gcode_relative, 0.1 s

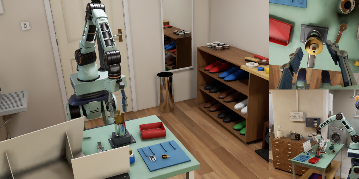R 539 45 184, -1 0 -100, 35 -94 0, 67. Base. Camera 1865 -289 838, -88 29 -37, 34 94 -8

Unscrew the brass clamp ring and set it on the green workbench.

G91 G1 X0.0 Y0.0 Z-3.6 A0.0 B-0.2 C-1.8 S67.3
